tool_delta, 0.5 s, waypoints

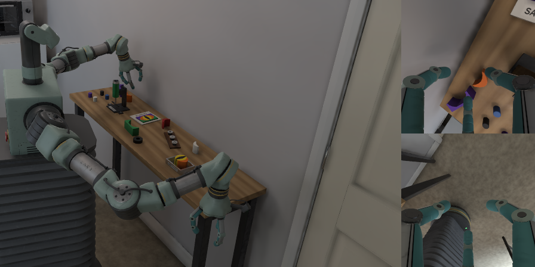R 129 877 1053, -2 100 3, -60 1 -80, 70, tips 0 -43 147, 38 22 147, -37 22 147. L -269 863 2197, 30 93 20, 12 17 -98, 67, tips 0 41 147, 36 -21 147, -35 -21 147. Base. Camera 971, 5 46 89, 99 -11 0

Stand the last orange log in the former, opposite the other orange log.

R500500500500500500501t500500500i499500500m500500500 L496490503501499499501t500500500i500500500m500500500 B500499500
